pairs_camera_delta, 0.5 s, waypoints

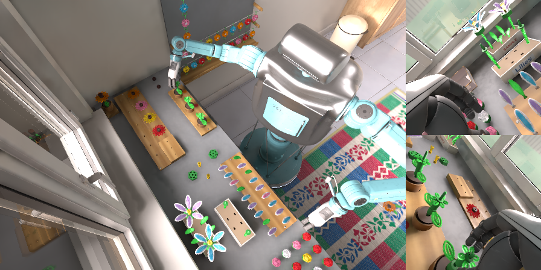R -149 -294 1426, 4 47 88, -43 80 -41, 35, tips 15 21 124, 24 71 125, 7 71 125. L 422 334 990, 3 47 88, 79 -55 26, 28, tips 15 -25 124, 24 -68 126, 6 -68 125. Base. Camera 1248, -3 -47 -88

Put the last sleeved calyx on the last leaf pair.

R: position x=+0 y=+6 z=+11 rotation rx=+0.0 ry=-0.1 rz=+0.0 grip=-15 thumb thumb_x=+0 thumb_y=+4 thumb_z=+0 index index_x=+0 index_y=-1 index_z=+0 middle middle_x=+0 middle_y=-3 middle_z=-1 | L: position x=+0 y=+0 z=+0 grip=-1 thumb thumb_x=+0 thumb_y=+1 thumb_z=+0 index index_x=+0 index_y=+0 index_z=+0 middle middle_x=+0 middle_y=+0 middle_z=+0 | base forward=+0 left=+0 turn_left=+0.0
